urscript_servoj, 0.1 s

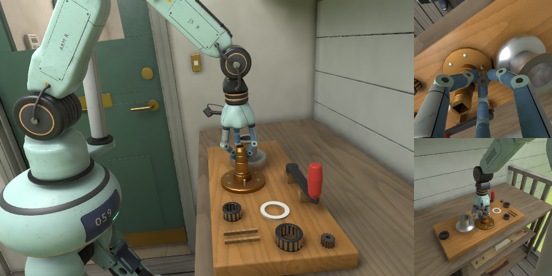R joints -21 23 107 3 43 -32, 415 184 113, -4 8 -100, 63 77 3, 17, tips 0 -16 147, 14 9 146, -15 8 146. Torso joints 267. Camera 587 -465 414, -36 87 -34, 93 34 -11
servoj([-0.3609, 0.3957, 1.8744, 0.0504, 0.7472, -0.5650])
rq_move(224)
set_thumb([0.000, -0.016, 0.147])
set_index([0.014, 0.009, 0.146])
set_middle([-0.015, 0.008, 0.146])
set_torso([0.267])

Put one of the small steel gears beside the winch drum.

servoj([-0.3620, 0.4139, 1.8784, 0.0509, 0.7249, -0.5647])
rq_move(251)
set_thumb([0.000, 0.000, 0.138])
set_index([-0.006, -0.003, 0.133])
set_middle([0.005, -0.003, 0.134])
